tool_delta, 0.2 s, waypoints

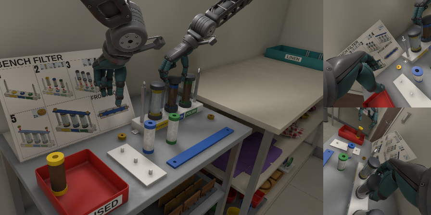R 75 312 904, 0 100 1, -93 1 -38, 55, tips 15 11 125, 25 81 125, 6 81 125, -10 43 56. L -108 270 601, 0 100 1, 57 0 -82, 54, tips 15 -13 125, 24 -81 126, 6 -81 126, -10 -40 66. Base. Camera 487, 4 44 90, 100 -9 0

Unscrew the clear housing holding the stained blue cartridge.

R501500500500500544510t500495500i499505500m500505500r500499504 L500501500500500500501t500500500i500500500m500500500r500500500 B500500500
